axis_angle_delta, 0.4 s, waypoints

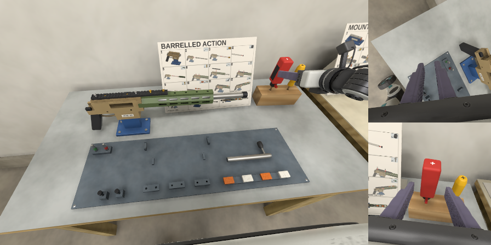R 626 -474 998, 88 -5 -47, -6 -100 0, 66. L 351 399 1064, 31 0 -95, 89 -35 30, 22. Base. Head -6 51. Camera 146 -8 1345, 63 -6 -78, -10 -99 0

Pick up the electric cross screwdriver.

right position: 1.1 0.0 -0.5
left position: 0.0 0.0 0.0; rotation: 0.24 0.48 0.85 0.1
base: 0.0 0.0 0.0
